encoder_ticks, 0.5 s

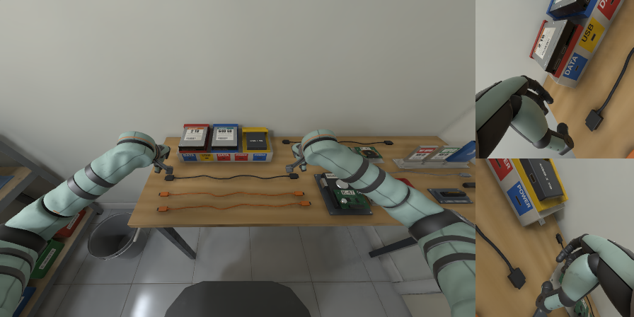R joints 48 49 -35 115 66 -114 78, 528 -221 908, 3 -26 -96, 99 12 0, 23, tips 13 15 91, 13 64 91, 5 36 62. L joints 42 53 -29 117 66 -111 72, 522 267 909, 4 27 -96, -99 10 -1, 23, tips 13 -15 91, 13 -64 91, 5 -37 62. Torso joints 226. Base. Head 0 40. Camera 154 0 1348, 67 0 -74, 0 -100 0
2593,2603,1647,3362,2805,749,2933,23,13,15,91,13,64,91,5,36,62,2521,2653,1723,3382,2798,789,2868,23,13,-15,91,13,-64,91,5,-37,62,226,0,0,2048,2047,2498

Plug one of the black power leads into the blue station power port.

2553,2577,1623,3326,2724,786,2972,18,13,16,90,13,62,91,5,36,62,2482,2624,1700,3346,2722,820,2909,18,13,-16,90,13,-62,91,5,-37,62,226,0,0,2048,2048,2498
